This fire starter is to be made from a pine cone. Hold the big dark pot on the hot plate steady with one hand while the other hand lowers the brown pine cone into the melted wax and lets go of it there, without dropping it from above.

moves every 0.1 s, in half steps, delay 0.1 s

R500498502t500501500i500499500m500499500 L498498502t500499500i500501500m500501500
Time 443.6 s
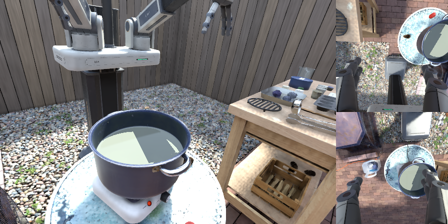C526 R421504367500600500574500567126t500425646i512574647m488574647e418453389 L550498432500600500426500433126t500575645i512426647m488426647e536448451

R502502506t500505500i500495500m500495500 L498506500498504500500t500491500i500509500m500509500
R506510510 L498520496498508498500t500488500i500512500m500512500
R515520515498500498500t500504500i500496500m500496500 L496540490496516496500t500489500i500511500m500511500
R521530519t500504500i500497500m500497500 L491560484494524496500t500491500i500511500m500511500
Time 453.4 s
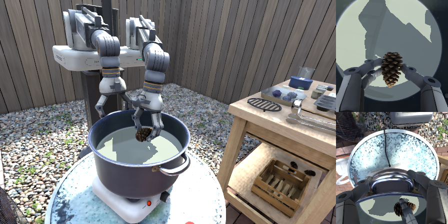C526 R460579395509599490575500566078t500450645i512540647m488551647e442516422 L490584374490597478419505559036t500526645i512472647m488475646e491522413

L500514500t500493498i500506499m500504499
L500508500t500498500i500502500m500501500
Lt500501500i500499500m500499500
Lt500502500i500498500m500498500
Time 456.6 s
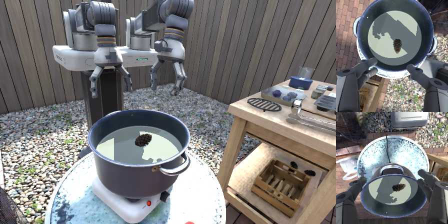C526 R457554399510599490574500567112t500435645i512564646m488564647e438496427 L504545384490597479419504559064t500541646i512460647m488461646e502488421

hold
hold
hold
R500498502
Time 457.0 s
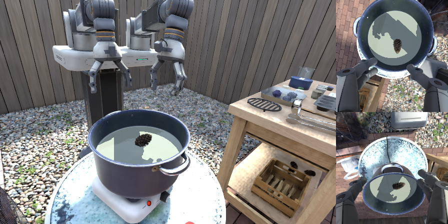C526 R456551399510599490574500567112t500435645i512564646m488564647e438494427 L504545384490597479419504559064t500541646i512460647m488461646e502488421

hold
hold
hold
hold
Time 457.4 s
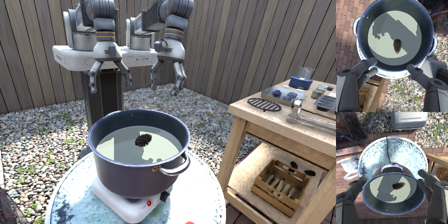C526 R456551399510599490574500567112t500435645i512564646m488564647e438494427 L504545384490597479419504559064t500541646i512460647m488461646e502488421

hold
hold
hold
hold
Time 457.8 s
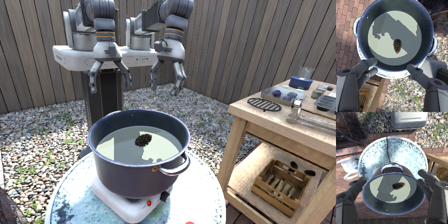C526 R456551399510599490574500567112t500435645i512564646m488564647e438494427 L504545384490597479419504559064t500541646i512460647m488461646e502488421

hold
hold
hold
hold
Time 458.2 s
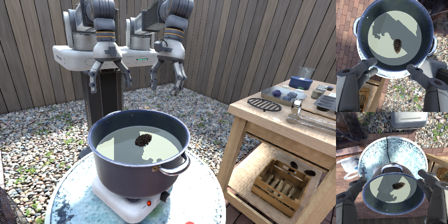C526 R456551399510599490574500567112t500435645i512564646m488564647e438494427 L504545384490597479419504559064t500541646i512460647m488461646e502488421

hold
hold
hold
hold
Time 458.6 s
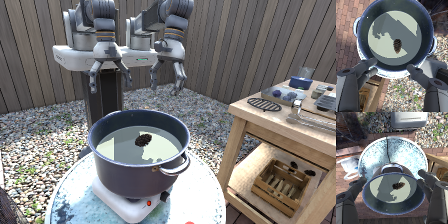C526 R456551399510599490574500567112t500435645i512564646m488564647e438494427 L504545384490597479419504559064t500541646i512460647m488461646e502488421

done
